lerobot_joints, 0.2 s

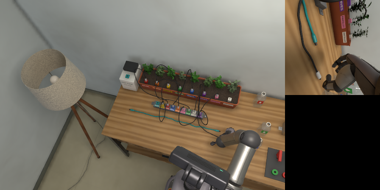R joints 116 12 16 116 39 56 -66, 474 -179 858, 5 -49 -87, 100 9 0, 15, tips 14 20 91, 14 59 91, 6 37 62, -8 33 56. Torso joints 823. Base. Camera -79 6 2460, 38 27 -89, 33 -93 -15
{"j1.pos": 116.0, "j2.pos": 11.7, "j3.pos": 16.3, "j4.pos": 116.0, "j5.pos": 39.0, "j6.pos": 55.8, "j7.pos": -65.6, "grip.pos": 19, "thumb_x.pos": 14.1, "thumb_y.pos": 20.0, "thumb_z.pos": 90.7, "index_x.pos": 14.1, "index_y.pos": 58.7, "index_z.pos": 91.4, "middle_x.pos": 5.6, "middle_y.pos": 37.0, "middle_z.pos": 62.1, "ring_x.pos": -8.2, "ring_y.pos": 33.5, "ring_z.pos": 55.5, "t1.pos": 823.5, "forward.pos": 0.0, "left.pos": 0.0, "turn_left.pos": 0.0}

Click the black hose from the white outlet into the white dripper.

{"j1.pos": 111.9, "j2.pos": 12.0, "j3.pos": 15.7, "j4.pos": 113.3, "j5.pos": 36.4, "j6.pos": 56.4, "j7.pos": -64.4, "grip.pos": 19, "thumb_x.pos": 14.5, "thumb_y.pos": 19.7, "thumb_z.pos": 90.8, "index_x.pos": 14.2, "index_y.pos": 58.7, "index_z.pos": 91.4, "middle_x.pos": 5.6, "middle_y.pos": 36.8, "middle_z.pos": 61.8, "ring_x.pos": -8.2, "ring_y.pos": 33.3, "ring_z.pos": 55.1, "t1.pos": 825.1, "forward.pos": 0.0, "left.pos": 0.1, "turn_left.pos": 0.0}
